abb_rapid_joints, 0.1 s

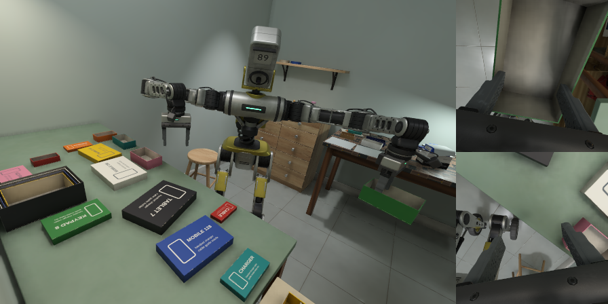R joints 110 70 -97 117 102 -98 27, 370 -299 162, 0 0 -100, 34 -94 -1, 78. L joints 101 54 -90 59 91 -102 51, 520 447 177, 0 0 -100, 72 -70 0, 71. Torso joints 337. Base. Camera 1182 -27 526, -91 -6 -41, -12 99 11
T_ROB_R: MoveAbsJ [110.0,70.3,-96.8,117.1,101.8,-97.7,27.1], vmax, fine, tool0;
T_ROB_R: g_MoveTo 77.7;
T_ROB_L: MoveAbsJ [101.4,54.2,-89.9,59.2,90.7,-101.5,50.9], vmax, fine, tool0;
T_ROB_L: g_MoveTo 71.4;
Set_torso [336.6];
Set_base [0.0,0.0,0.0];

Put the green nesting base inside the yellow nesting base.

T_ROB_R: MoveAbsJ [110.0,70.3,-96.8,117.0,101.8,-97.6,27.0], vmax, fine, tool0;
T_ROB_L: MoveAbsJ [101.4,54.1,-89.9,59.1,90.7,-101.5,50.9], vmax, fine, tool0;
T_ROB_L: g_MoveTo 74.8;
Set_base [-0.3,0.0,-1.1];
